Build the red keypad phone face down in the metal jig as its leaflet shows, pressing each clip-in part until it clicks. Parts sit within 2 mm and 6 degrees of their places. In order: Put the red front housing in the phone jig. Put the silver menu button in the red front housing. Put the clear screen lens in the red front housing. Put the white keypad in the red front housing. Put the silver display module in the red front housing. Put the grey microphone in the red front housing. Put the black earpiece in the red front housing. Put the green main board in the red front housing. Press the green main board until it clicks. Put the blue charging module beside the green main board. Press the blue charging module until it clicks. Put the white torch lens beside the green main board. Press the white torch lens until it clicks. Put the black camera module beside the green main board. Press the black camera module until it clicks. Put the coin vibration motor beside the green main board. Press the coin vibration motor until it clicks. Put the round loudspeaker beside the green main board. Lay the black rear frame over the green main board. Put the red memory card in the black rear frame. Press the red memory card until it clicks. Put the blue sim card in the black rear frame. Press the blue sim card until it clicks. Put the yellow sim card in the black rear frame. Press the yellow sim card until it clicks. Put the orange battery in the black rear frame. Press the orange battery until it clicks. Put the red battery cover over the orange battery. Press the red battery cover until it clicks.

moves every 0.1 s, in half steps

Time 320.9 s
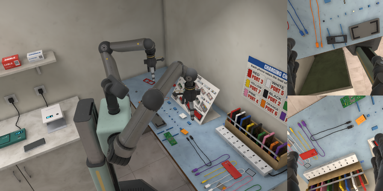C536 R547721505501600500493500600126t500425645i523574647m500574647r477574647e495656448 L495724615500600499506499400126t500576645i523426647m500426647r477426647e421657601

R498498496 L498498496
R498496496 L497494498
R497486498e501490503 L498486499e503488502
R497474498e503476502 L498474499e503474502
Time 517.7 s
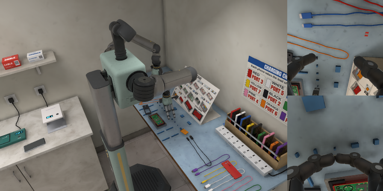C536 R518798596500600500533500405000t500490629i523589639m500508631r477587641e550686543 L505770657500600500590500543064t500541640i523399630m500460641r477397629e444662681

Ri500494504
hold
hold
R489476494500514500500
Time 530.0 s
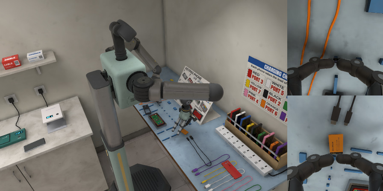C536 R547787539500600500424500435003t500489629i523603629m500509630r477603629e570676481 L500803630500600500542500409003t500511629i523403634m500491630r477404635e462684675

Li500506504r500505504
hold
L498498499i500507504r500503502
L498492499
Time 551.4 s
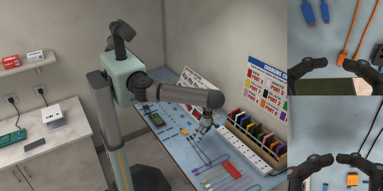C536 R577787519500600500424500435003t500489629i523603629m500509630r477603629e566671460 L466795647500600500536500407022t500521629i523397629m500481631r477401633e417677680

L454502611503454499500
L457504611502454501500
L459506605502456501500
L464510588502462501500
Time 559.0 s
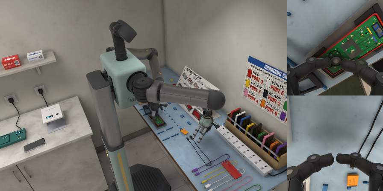C536 R577787519500600500424500435003t500489629i523603629m500509630r477603629e566671460 L495796580500600500466500406014t500518629i523414640m500486630r477413640e495698649

hold
hold
hold
L498504499
L498510499
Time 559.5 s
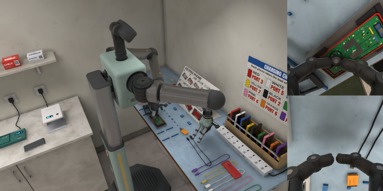C536 R577787519500600500424500435003t500489629i523603629m500509630r477603629e566671460 L495797581500600500466500406014t500518629i523414640m500486630r477413640e494698649

L497512501
L497508501t500496498m500503499r500501500
hold
L498500499
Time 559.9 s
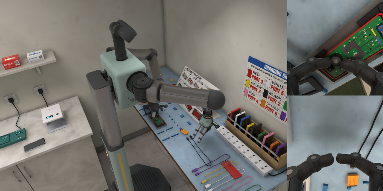C536 R577787519500600500424500435003t500489629i523603629m500509630r477603629e566671460 L495799581500600500466500406014t500517629i523414640m500486631r477414641e494699649

hold
hold
L497500501t500498499m500503499
Lt500499500m500501500
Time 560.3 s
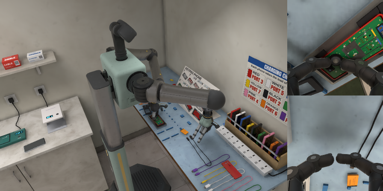C536 R577787519500600500424500435003t500489629i523603629m500509630r477603629e566671460 L495799580500600500466500406014t500517629i523414640m500486631r477414641e494699649

Lt500501500m500499500
hold
Lt500502500m500498500
Lm500498500
Lt500504500m500496500
Lt500505500
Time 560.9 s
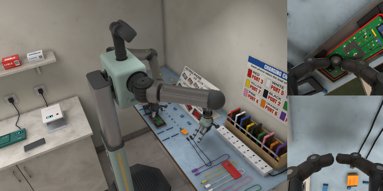C536 R577787519500600500424500435003t500489629i523603629m500509630r477603629e566671460 L495799580500600500466500406018t500519629i523414640m500484631r477414641e494699649

Lt500505500
Lt500502500i500495497m500498500r500495497
L497498501t500496500i500484489m500502500r500484489
L497492501t500493500m500505500r500484489
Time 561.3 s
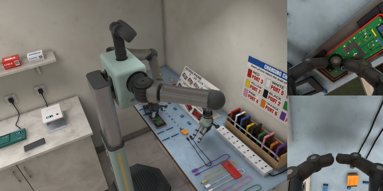C536 R577787519500600500424500435003t500489629i523603629m500509630r477603629e566671460 L495799580500600500466500406023t500522629i523408637m500481631r477409638e494699649

L498484499
L498478499m500505500
L496478498t500497500m500505500
L496486500t500497500i500499499m500505500
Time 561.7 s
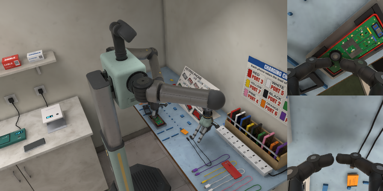C536 R577787519500600500424500435003t500489629i523603629m500509630r477603629e566671460 L495795580500600500466500406011t500516629i523398630m500487631r477397629e495697649

Lt500497500
Lt500496500
Lt500500499m500502499
Lt500497498i500504503m500506497r500502502
Lt500498500i500501500m500499500r500501500
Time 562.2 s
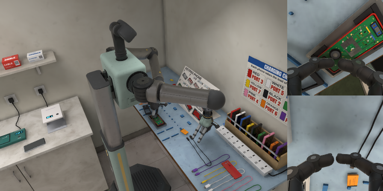C536 R577787519500600500424500435003t500489629i523603629m500509630r477603629e566671460 L495795580500600500466500406004t500513628i523398630m500492630r477397629e495697649

L498500499t500498499i500501500m500502499
L496510498t500499501i500497498m500497502r500499499
L496518500i500499499m500498501r500496496
L497516501i500499499r500496496
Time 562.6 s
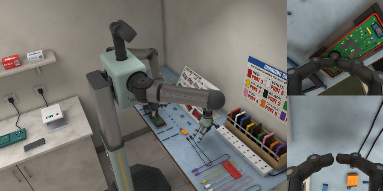C536 R577787519500600500424500435003t500489629i523603629m500509630r477603629e566671460 L495797580500600500467500406002t500512629i523397629m500492630r477400632e495698648

L497512501r500496496
L497508501r500498498
L497508501i500499500
hold
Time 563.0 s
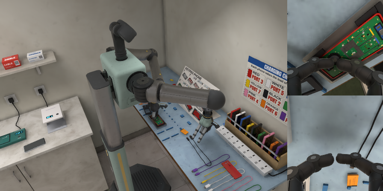C536 R577787519500600500424500435003t500489629i523603629m500509630r477603629e566671460 L495799580500600500466500406003t500511628i523397629m500490630r477401632e494699648

hold
L499486502i500502501m500502500
L499470502t500498499i500503503m500505498r500499499
L497474501t500500501i500500499m500500501r500496496
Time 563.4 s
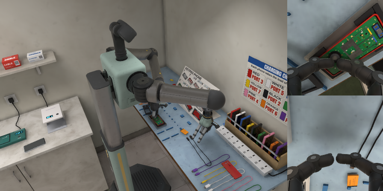C536 R578787519500600500424500435003t500489629i523603629m500509630r477603629e566671460 L495796580500600500467500406002t500511629i523399630m500492630r477402633e495698649

Li500499499m500499501r500496496
Lt500501501r500496496
hold
Lm500499500
Li500497498r500493494
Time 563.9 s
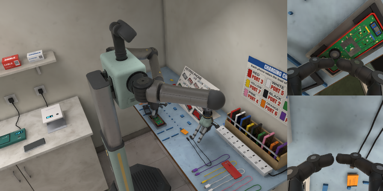C536 R577787519500600500424500435003t500489629i523603629m500509630r477603629e566671460 L495795580500600500466500406003t500511629i523401632m500491631r477402634e495697649

L496500503500496500500t500501500m500498500
L491498513501474498500t500505500i500496496m500495500r500496496
L482496525501448498500t500508500i500498498m500492500e491478520
L477496531500434500500t500511500m500489500e487474529
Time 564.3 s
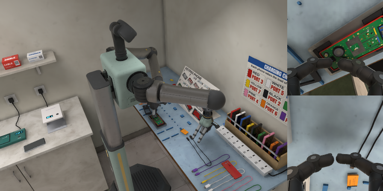C536 R577787519500600500424500435003t500489629i523603629m500509630r477603629e566671460 L493794583500600500486500401010t500515629i523398629m500487630r477398630e494695651

L477496535498428499500t500512501m500488500
L475496534498428499500t500513501m500488500
L477496535500426500500t500513501m500488500
L475498534500426500500t500511501m500490502
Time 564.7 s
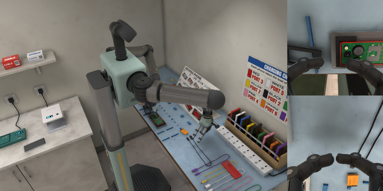C536 R577787519500600500424500435003t500489629i523603629m500509630r477603629e566671460 L488794590500600500541500409037t500528630i523397629m500473631r477398629e486695659

L475498534501426498500
L477498535501426498500
L478498533500428500500e456492531
L478498533500428500500
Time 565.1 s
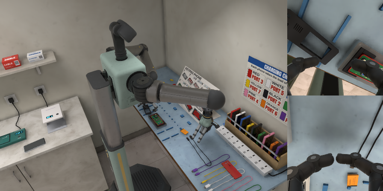C536 R577787519500600500424500435003t500489629i523603629m500509630r477603629e566671460 L484794598500600500583500444050t500535630i523397629m500467632r477398629e475695666

L477500535500426500500
L475502534500426500500
L478504533501428498500
L479510530501432498500
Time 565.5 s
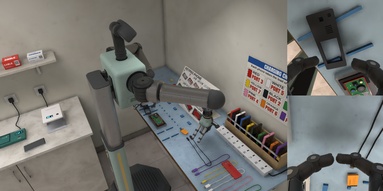C536 R577787519500600500424500435003t500489629i523603629m500509630r477603629e566671460 L479794606500600500600500498051t500535631i523397629m500467632r477398629e463694672

L480514525500444500500
L489508517500468500500
hold
L498500499
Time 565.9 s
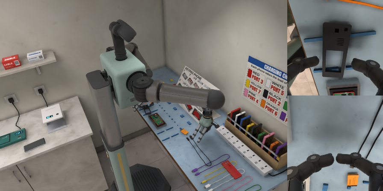C536 R577787519500600500424500435003t500489629i523603629m500509630r477603629e566671460 L477796610500600500597500525051t500535631i523397629m500467632r477398629e456694675

hold
hold
hold
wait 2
L499498497
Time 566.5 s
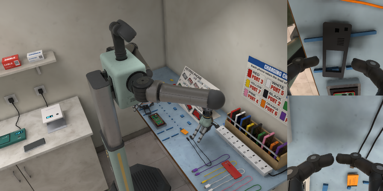C536 R577787519500600500424500435003t500489629i523603629m500509630r477603629e566671460 L477796610500600500597500524051t500535631i523397629m500467632r477398629e456695675

hold
hold
hold
L498512499
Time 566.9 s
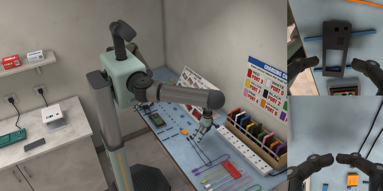C536 R577787519500600500424500435003t500489629i523603629m500509630r477603629e566671460 L477796609500600500597500524051t500535631i523397629m500467632r477398629e456695674

L497524496
L497524496
L498518499
L498514499
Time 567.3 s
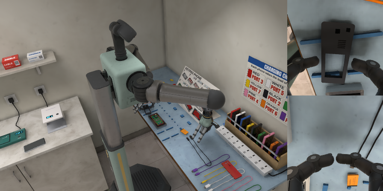C536 R577787519500600500424500435003t500489629i523603629m500509630r477603629e566671460 L477801609500600500597500524051t500535631i523397629m500467632r477398629e456697674

L498512499
hold
hold
hold
L498500499t500496498m500503498
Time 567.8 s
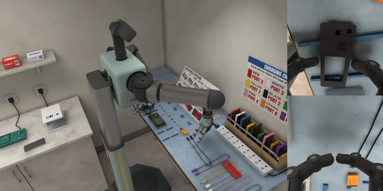C536 R577787519500600500424500435003t500489629i523603629m500509630r477603629e566671460 L477803609500600500597500524051t500535631i523397629m500467632r477398629e456698673

Lt500494498m500505498
hold
Lt500497499m500504499
Lt500502501
Lt500500501i500504504m500506498r500503503
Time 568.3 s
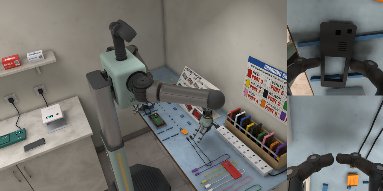C536 R577787519500600500424500435003t500489629i523603629m500509630r477603629e566671460 L477803609500600500597500524044t500532629i523397629m500471631r477398629e456698673

Li500506505r500505504
Lt500497499i500506505r500506505
Lt500497498i500506505r500506505
Li500506505r500506505
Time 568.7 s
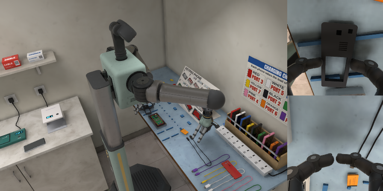C536 R577787519500600500424500435003t500489629i523603629m500509630r477603629e566671460 L477803609500600500597500524042t500532629i523404635m500473630r477404634e456698673

Lt500495498i500506505m500505499r500507505
Li500502502r500507504
Lt500496499r500505503
Lm500506499r500505503
L498496499
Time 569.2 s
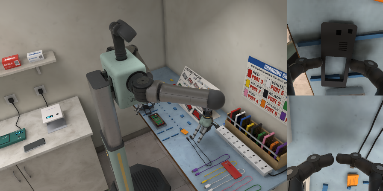C536 R577787519500600500424500435003t500489629i523603629m500509630r477603629e566671460 L477803609500600500597500524041t500531629i523408638m500473630r477412640e456698673

L498490499
L498482499
L498472499t500495498i500500499m500507498r500503502
L498476499i500501501r500505503
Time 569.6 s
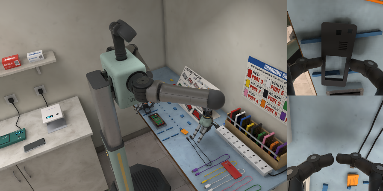C536 R577787519500600500424500435003t500489629i523603629m500509630r477603629e566671460 L477799609500600500597500524040t500531629i523409639m500473631r477415641e456697674

L498488499
hold
Lt500495499i500501500r500503501
hold
